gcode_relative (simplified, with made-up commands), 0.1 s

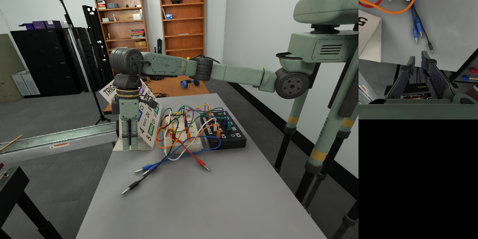R 770 366 130, 9 19 -98, -53 84 12, 15. Base. Camera 502 750 447, 22 -84 -49, -97 -22 -6

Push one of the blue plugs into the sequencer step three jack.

G91 G1 X-0.2 Y0.7 Z-16.1 A0.0 B-0.1 C1.3 S14.9
